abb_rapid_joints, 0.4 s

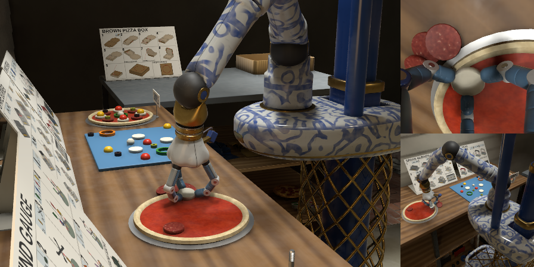R joints -57 51 -25 95 16 44 -69, 450 270 16, 1 -17 -98, -11 98 -17, 36, tips 0 -25 133, 23 13 133, -23 13 133. Torso joints 522. Base. Camera 743 1281 459, -30 -91 -27, -95 31 -1
MoveAbsJ [-56.9,51.0,-25.0,95.1,16.0,43.9,-69.3], vmax, fine, tool0;
g_MoveTo 35.7;
Set_thumb [0.0,-24.7,132.9];
Set_index [22.6,13.3,132.6];
Set_middle [-23.1,13.4,133.1];
Set_torso [521.8];
Set_base [0.0,0.0,0.0];

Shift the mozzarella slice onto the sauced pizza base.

MoveAbsJ [-57.1,50.3,-25.2,95.1,15.7,44.6,-69.1], vmax, fine, tool0;
g_MoveTo 20.2;
Set_thumb [0.0,-20.0,129.9];
Set_index [17.2,10.1,129.2];
Set_middle [-16.6,10.1,129.1];
